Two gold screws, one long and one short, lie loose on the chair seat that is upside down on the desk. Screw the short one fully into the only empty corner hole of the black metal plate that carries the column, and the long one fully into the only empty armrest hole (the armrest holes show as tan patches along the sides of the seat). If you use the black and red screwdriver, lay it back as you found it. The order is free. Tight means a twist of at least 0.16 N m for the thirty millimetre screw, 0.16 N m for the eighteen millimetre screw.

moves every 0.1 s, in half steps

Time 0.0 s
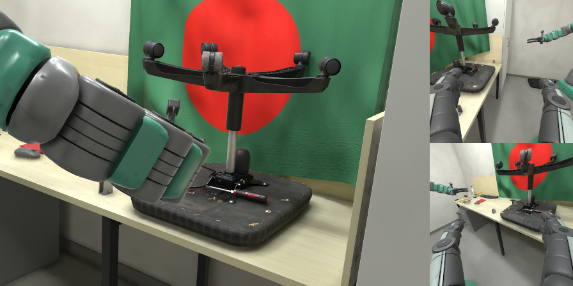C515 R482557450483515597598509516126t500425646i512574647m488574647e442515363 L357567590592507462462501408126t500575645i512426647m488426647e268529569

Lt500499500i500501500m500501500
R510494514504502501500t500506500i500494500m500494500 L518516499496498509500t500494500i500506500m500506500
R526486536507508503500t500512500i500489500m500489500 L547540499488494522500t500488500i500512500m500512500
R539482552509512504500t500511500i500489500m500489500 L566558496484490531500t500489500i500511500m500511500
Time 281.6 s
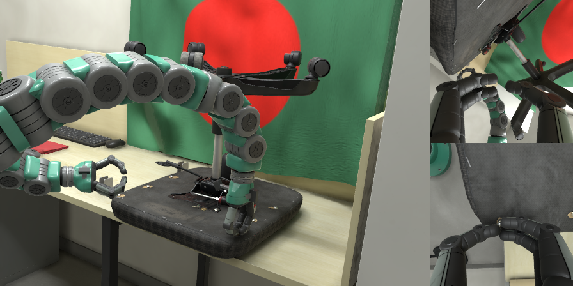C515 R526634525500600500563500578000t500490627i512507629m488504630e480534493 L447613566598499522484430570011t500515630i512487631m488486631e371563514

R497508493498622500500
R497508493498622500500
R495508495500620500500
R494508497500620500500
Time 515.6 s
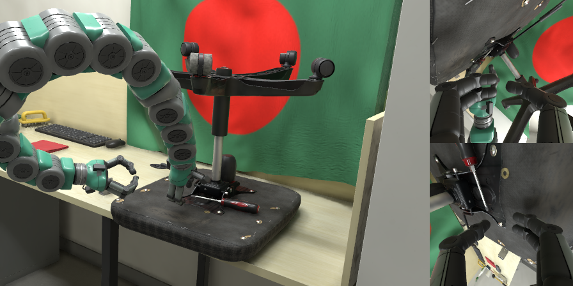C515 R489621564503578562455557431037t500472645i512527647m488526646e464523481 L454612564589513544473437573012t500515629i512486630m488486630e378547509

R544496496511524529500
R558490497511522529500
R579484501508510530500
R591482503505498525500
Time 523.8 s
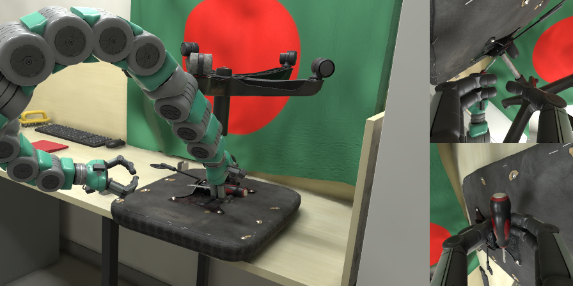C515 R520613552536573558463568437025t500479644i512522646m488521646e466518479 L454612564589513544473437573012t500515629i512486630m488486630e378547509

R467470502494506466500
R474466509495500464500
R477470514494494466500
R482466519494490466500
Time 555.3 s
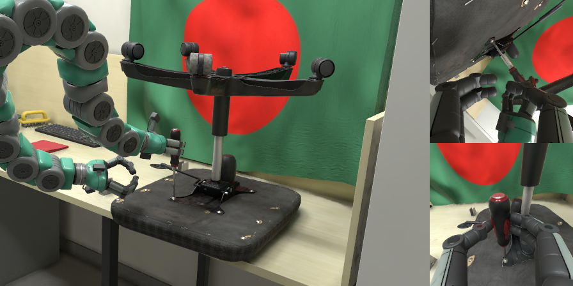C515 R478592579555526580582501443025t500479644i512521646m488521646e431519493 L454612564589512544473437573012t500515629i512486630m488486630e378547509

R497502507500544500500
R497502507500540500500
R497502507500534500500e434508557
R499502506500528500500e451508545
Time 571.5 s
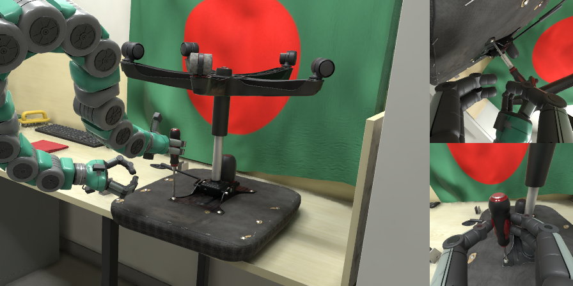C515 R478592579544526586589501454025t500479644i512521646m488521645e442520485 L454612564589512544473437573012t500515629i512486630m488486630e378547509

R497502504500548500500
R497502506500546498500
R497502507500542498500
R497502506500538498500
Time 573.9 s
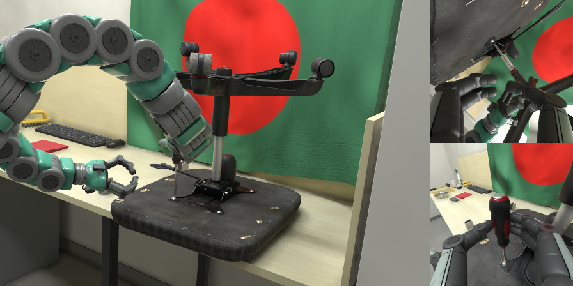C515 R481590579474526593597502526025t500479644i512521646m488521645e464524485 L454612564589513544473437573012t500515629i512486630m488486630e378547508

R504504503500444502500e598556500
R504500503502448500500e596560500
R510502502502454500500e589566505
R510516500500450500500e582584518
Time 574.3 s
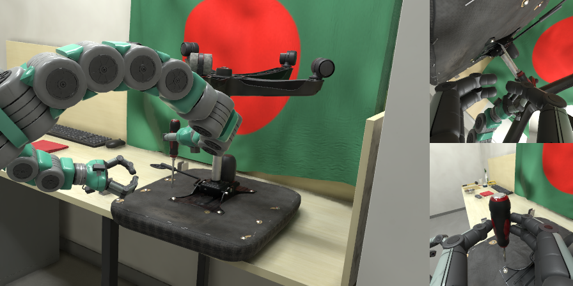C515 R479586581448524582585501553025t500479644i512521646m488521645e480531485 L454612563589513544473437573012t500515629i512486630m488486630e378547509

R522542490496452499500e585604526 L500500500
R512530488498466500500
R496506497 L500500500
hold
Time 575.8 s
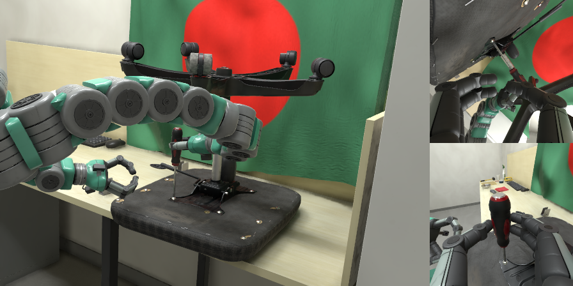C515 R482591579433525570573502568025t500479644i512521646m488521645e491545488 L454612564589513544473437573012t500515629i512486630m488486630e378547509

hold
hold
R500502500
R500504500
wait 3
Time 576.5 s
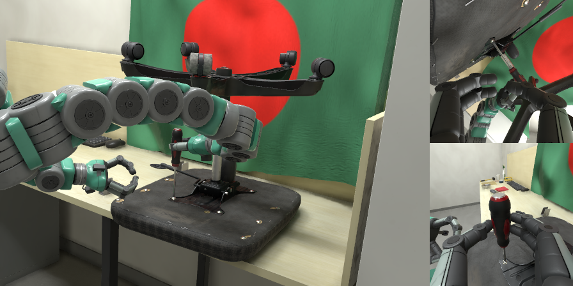C515 R482592579433525570573502568025t500479644i512521646m488521645e491546488 L454612564589513544473437573012t500515629i512486630m488486630e378547509

R498502500500502500500
R498504500500504500500
R498502500500510498500
R498500498500518498500
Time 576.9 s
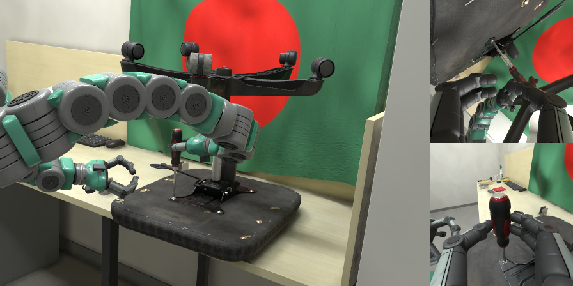C515 R482592579437525574576501565025t500479644i512521646m488521645e489544488 L454612564589513544473437573012t500515629i512486630m488486630e378547509

R496500497500524500500
R496500497500530500500
R495500495498536500500
R493500495498542500500
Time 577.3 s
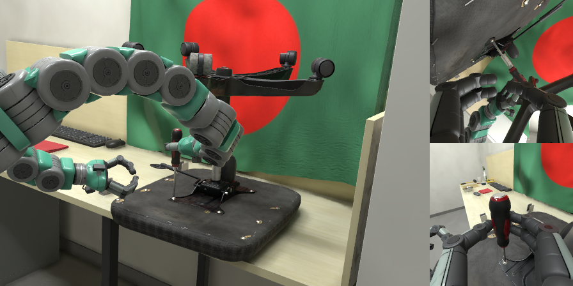C515 R481592579455525586589502546025t500479644i512521646m488521645e481534484 L454612564589513544473437573012t500515629i512486630m488486630e378547509

R493500497498548500500
R493500497500552500500
R491498496500554498500
R490498498498554498500
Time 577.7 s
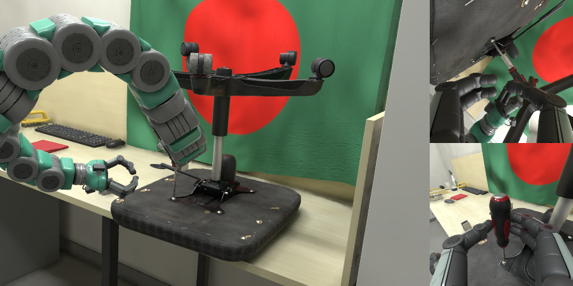C515 R481592578490524596599501510025t500479644i512521646m488521645e469526478 L454612564589513544473437573012t500515629i512486630m488486630e378547509

R488500500498550500500
R487500502498546500500
R489500504498542500500e459502490
R489500504498540500500
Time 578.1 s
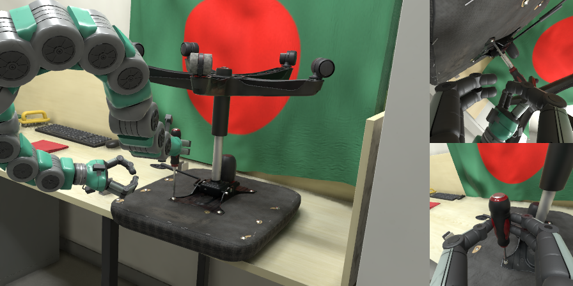C515 R479592579520525595598502478025t500479644i512521646m488521645e460525473 L454612564589513544473437573012t500515629i512486630m488486630e378547509

R493500503498540500500
R496502501498542500500
R499502504500548500500
R497502504500550500500
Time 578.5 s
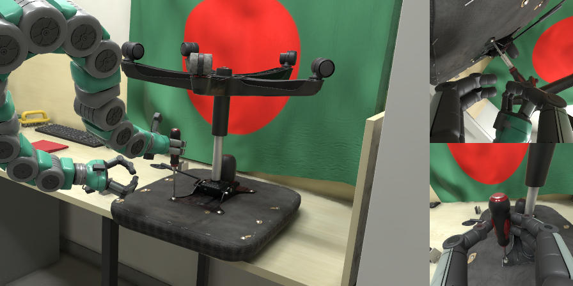C515 R478592579548526584587501450025t500479644i512521646m488521645e443521485 L454612564589513544473437573012t500515629i512486630m488486630e378547509

R495500505500550498500
R497500506500546498500
R497500506500542500500
R499500506500536500500
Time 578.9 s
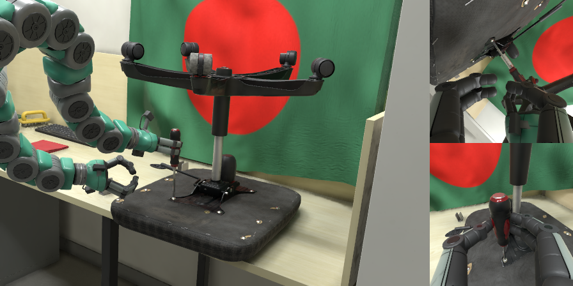C515 R477592579568526568570501429025t500479644i512521646m488521645e425519499 L454612564589513544473437573012t500515629i512486630m488486630e378547509

R499500506500530500500
R501500506500524498500
hold
R504498503
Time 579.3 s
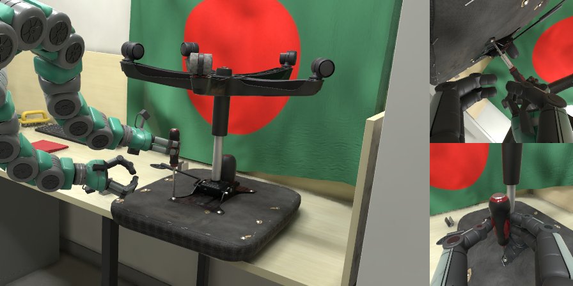C515 R477592579578526557558501419025t500479644i512521646m488521645e417520506 L454612564589513544473437573012t500515629i512486630m488486630e378547509

R506492501
R506488501502494498500
R508486500502482498500
R509490496500468500500
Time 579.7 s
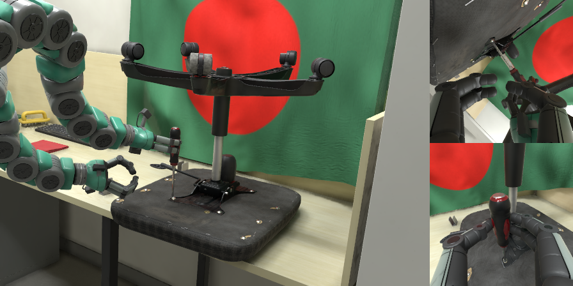C515 R477591579575526561563501422025t500479644i512521646m488521645e419519503 L454612564589513544473437573012t500515629i512486630m488486630e378547509

R511492496500456500500
R511494496502448500500e578492432
R511496496502446500500e577494437
R511498494500446500500e578498444
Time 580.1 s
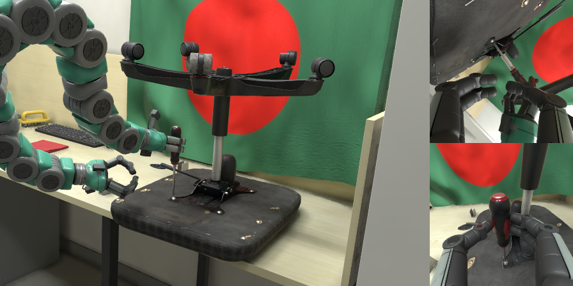C515 R478590579548525584587501450025t500479644i512521646m488521645e433518491 L454612564589513544473437573012t500515629i512486630m488486630e378547509

R511498496500446500500e583502449
R511496496500446500500e583506459
R513496496500444500500e578510474
R515498497500444500500e573514492
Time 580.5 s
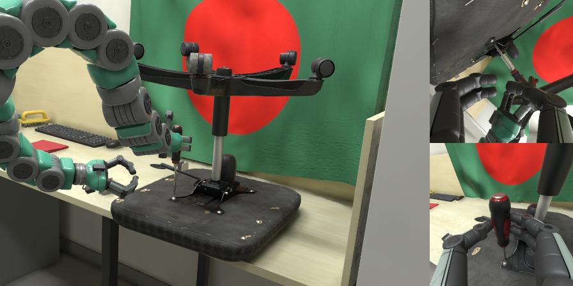C515 R480589579519525595598501480025t500479644i512521646m488521645e449518483 L454612564589513544473437573012t500515629i512486630m488486630e378547509

R511502498500444500500e573524502
R508500500500444500500
R508504502500442500500
R508504502502440500500
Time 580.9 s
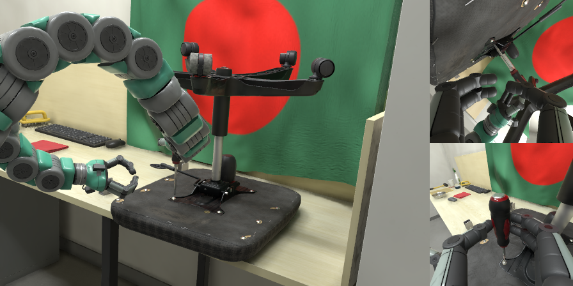C515 R481589579481526595598501519025t500479644i512521646m488521645e464523484 L454612564589513544472437573012t500515629i512486630m488486630e378547508

R506504503502444502500e597558502
R506502503502448502500e596560500
R507504503502452500500e588564507
R511514498500450500500e584580518
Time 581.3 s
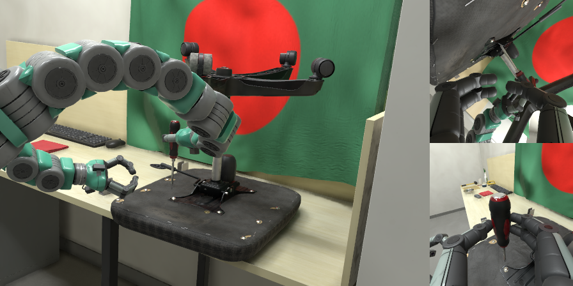C515 R479586581449524582585501553025t500479644i512521646m488521645e479531484 L454612564589513544473437573012t500515629i512486630m488486630e378547509

R522534490496450499500e582600528
R516524493496466499500
R498506500500484502500 L500500500
hold
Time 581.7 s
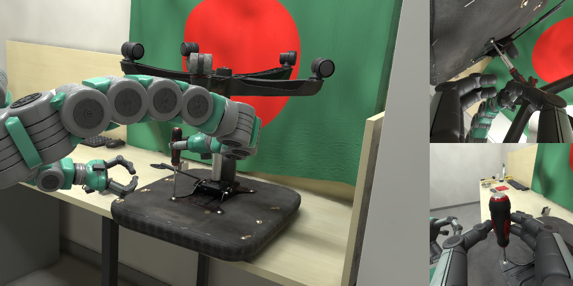C515 R482591579433526570573502569025t500479644i512521646m488521645e490544489 L454612564589513544472437573012t500515629i512486630m488486630e377547509

R500498498502500500500 L500500498
R498498500502500500500 L500500500
hold
R500500500
R500500500
hold
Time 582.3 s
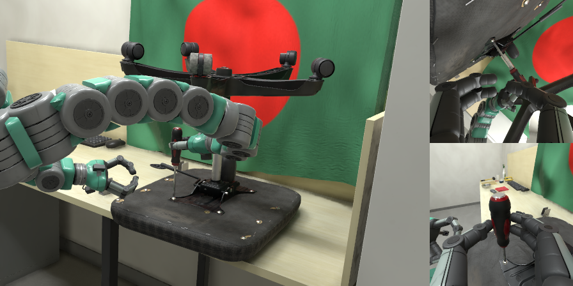C515 R482591579433526570573502569025t500479644i512521646m488521645e491545488 L454612564589513544473437573012t500515629i512486630m488486630e378547508

hold
R500502500
R500504500
R500504500
R500502500
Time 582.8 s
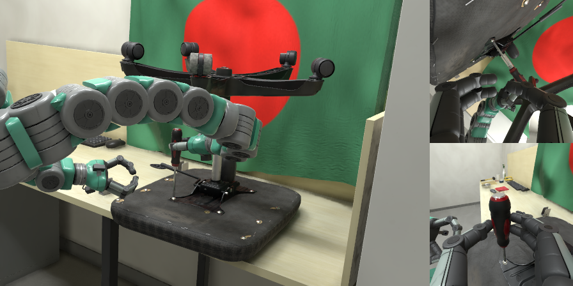C515 R482591579433526570573502569025t500479644i512521646m488521645e491545488 L454612564589513544473437573012t500515629i512486630m488486630e378547508

R500502500
hold
hold
hold
R500500500500502500500
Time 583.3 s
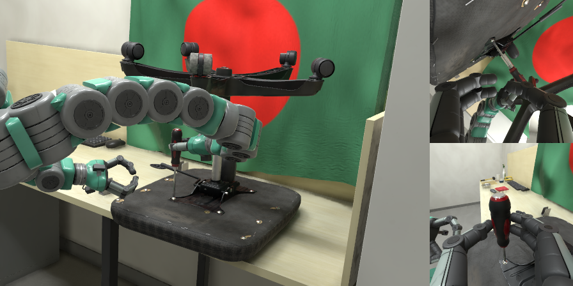C515 R482592579433526570573502569025t500479644i512521646m488521645e491545488 L454612564589513544473437573012t500515629i512486630m488486630e378547508

R500502500500506500500
R498502498500510500500t500529486m500479493
R498500498500516500500
R496500497500524500500
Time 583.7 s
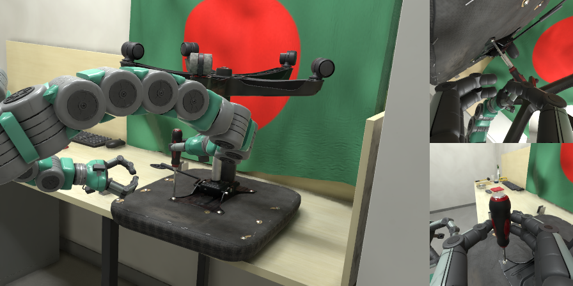C515 R482592579440525576579502562025t500479644i512521646m488521646e488542487 L454612564589513544473437573012t500515629i512486630m488486630e378547508

R494500497500530500500
R493500497500538500500
R493500497500542500500
R493500497498548498500
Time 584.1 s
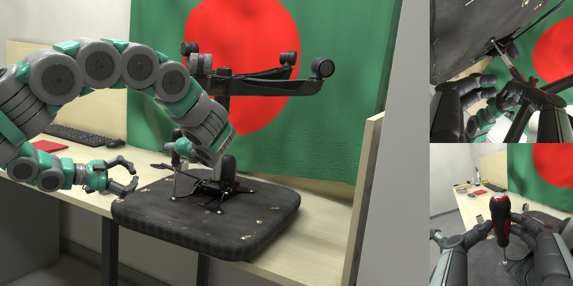C515 R481592579463525590592502538025t500479644i512521646m488521646e478532483 L454612564589513544473437573012t500515629i512486630m488486630e378547509

R493500497498552498500
R490498498498554500500
R488500500500556500500e442478464
R486500499500552500500e443486479
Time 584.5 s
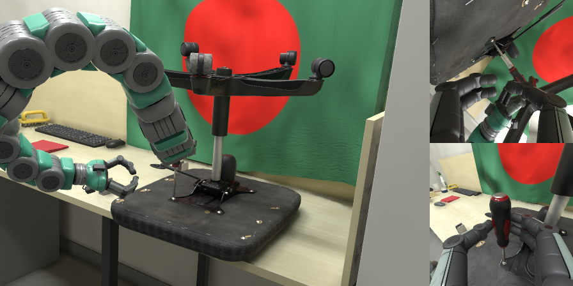C515 R480592578499524597600501500025t500479644i512521646m488521646e466525476 L454612564589513544473437573012t500515629i512486630m488486630e378547509

R488500500498546500500e444488493
R491500502498542500500e442486515
R491500504500542500500
R493500503500544500500
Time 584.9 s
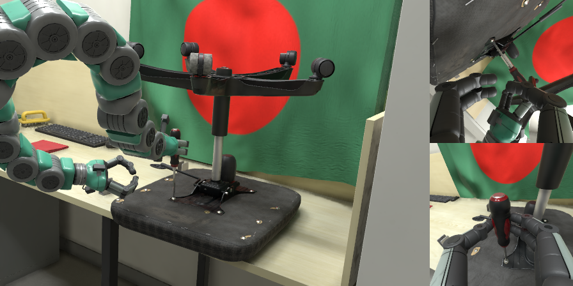C515 R478592578528525593596501471025t500479644i512521646m488521646e453523478 L454612564589512544473437573012t500515629i512486630m488486630e378547509

R497502504500546500500
R497502506498550500500
R497502506500550500500
R495502505500548500500
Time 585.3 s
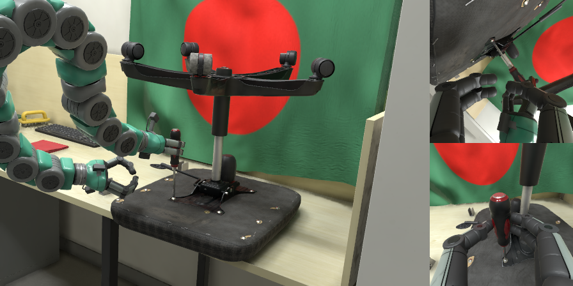C515 R478592579553526580583501444025t500479644i512522646m488521646e433519492 L454612564589513544473437573012t500515629i512486630m488486630e378547508

R497500506500546500500e404500577
R497500507500542500500e415504571
R497500507502534498500e436508559
R499500506502528498500
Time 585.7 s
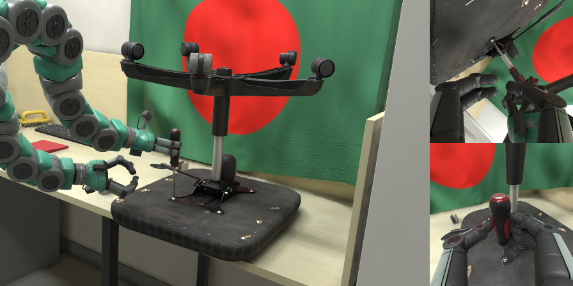C515 R477592579575526561563501423025t500479644i512522646m488521646e417519504 L454612564589513544473437573012t500515629i512486630m488486630e378547508

R501500506500520498500
hold
R504496503t500528487m500478491
R504490501502500500500
